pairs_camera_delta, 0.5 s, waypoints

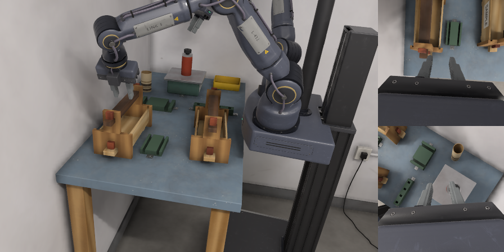R 16 -476 1615, -51 85 17, -46 -43 78, 36. L -202 -100 1008, 1 61 79, 98 14 -12, 36. Base. Camera 647, 7 -89 -46

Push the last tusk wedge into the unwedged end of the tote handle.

done
